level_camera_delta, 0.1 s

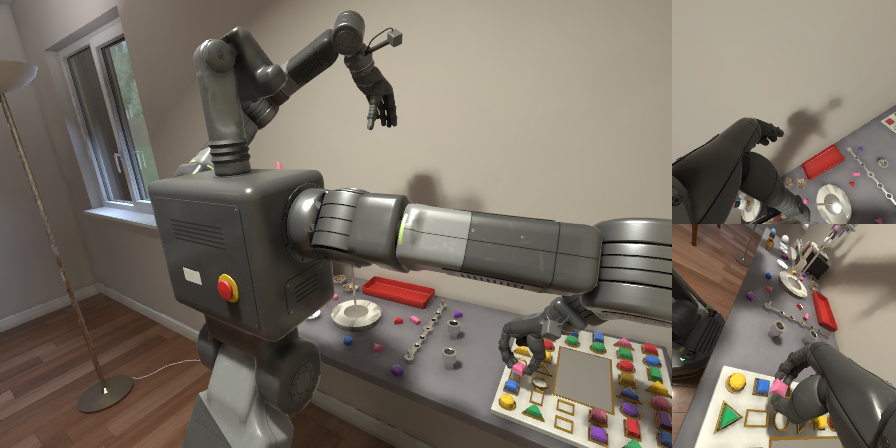R 346 530 603, 0 100 0, -56 0 83, 17, tips 15 31 124, 24 64 125, 7 63 125, -10 43 56, -22 42 51. L 116 17 900, 0 100 0, -58 0 -81, 96, tips 15 12 123, 21 -106 124, 4 -106 125, -13 -107 122, -28 -104 102. Base. Camera 608, -3 29 96, 100 9 0

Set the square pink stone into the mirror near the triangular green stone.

R537505467500478500485t501513496i499494498m500494498r500499500l500500500 L500500500500500500500
